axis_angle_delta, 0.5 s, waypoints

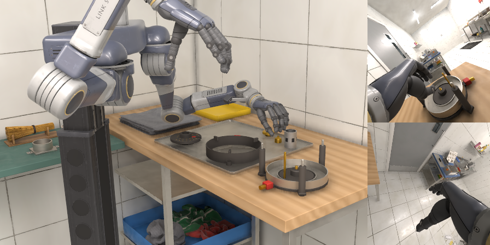R 368 -429 490, 0 0 -100, 100 0 0, 96, tips 15 -12 123, 21 106 124, 4 106 125, -13 107 122, -28 104 102. L 484 216 155, 36 -49 -80, -55 58 -60, 20, tips 15 -29 124, 21 -64 125, 4 -64 126, -13 -65 122, -27 -67 109. Base. Camera 578 -1342 647, -25 93 -28, 97 25 -4

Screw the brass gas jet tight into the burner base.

right position: 0.0 0.0 0.0
left position: 0.0 0.0 0.0; gripper: 9.6; thumb: 0.0 4.2 -0.1; index: 0.3 -4.1 -0.1; middle: 0.2 -4.3 -0.1; ring: 0.2 2.4 -5.2; little: 0.7 3.0 -4.4
